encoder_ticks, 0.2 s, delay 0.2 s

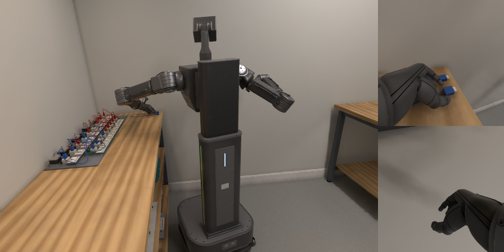R joints -48 37 61 133 68 -49 -58, 344 -496 138, 51 -52 -68, 78 61 12, 17, tips 13 19 104, 13 60 105, 5 36 62, -8 34 55, -18 33 50. L joints 64 55 -86 76 136 -32 -13, 580 219 20, -15 -68 -72, -98 22 0, 17, tips 12 -19 104, 13 -60 105, 5 -37 62, -8 -34 56, -18 -33 50. Torso joints 688. Base. Camera -1099 488 526, 89 -29 -36, -33 -94 -6
1499,2471,2739,3561,2821,1496,1384,17,13,19,104,13,60,105,5,36,62,-8,34,55,-18,33,50,2780,2675,1068,2914,3590,1678,1894,17,12,-19,104,13,-60,105,5,-37,62,-8,-34,56,-18,-33,50,688,0,0,2048

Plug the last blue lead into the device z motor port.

1499,2471,2739,3561,2821,1496,1384,16,13,19,104,13,60,105,5,36,62,-8,34,55,-17,33,49,2770,2666,1067,2919,3586,1696,1896,17,12,-19,104,13,-59,105,5,-37,62,-9,-34,55,-18,-33,50,688,0,0,2048
